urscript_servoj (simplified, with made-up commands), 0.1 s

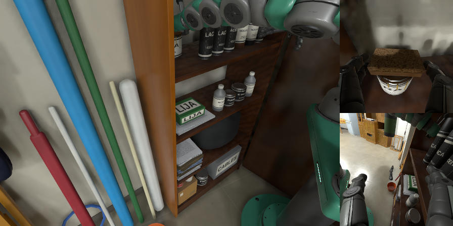R joints 51 -3 6 35 53 30 -54, 386 -158 749, 41 86 -30, 91 -36 22, 126, tips 0 -75 146, 12 74 147, -12 74 147. L joints -42 3 31 18 -31 7 58, 787 -6 792, 72 -59 -37, -63 -77 -1, 118, tips 0 68 145, 12 -67 147, -12 -67 147. Camera 433 683 950, 38 -70 -61, -89 -46 -4
right: servoj([0.8883, -0.0566, 0.1065, 0.6112, 0.9211, 0.5178, -0.9477])
right: rq_move(0)
right: set_thumb([0.000, -0.075, 0.146])
right: set_index([0.012, 0.074, 0.147])
right: set_middle([-0.012, 0.074, 0.147])
left: servoj([-0.7358, 0.0605, 0.5386, 0.3198, -0.5384, 0.1305, 1.0111])
left: rq_move(17)
left: set_thumb([0.000, 0.068, 0.145])
left: set_index([0.012, -0.067, 0.147])
left: set_middle([-0.012, -0.067, 0.147])

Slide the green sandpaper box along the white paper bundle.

left: servoj([-0.7233, 0.0587, 0.5371, 0.3243, -0.5409, 0.1289, 1.0150])
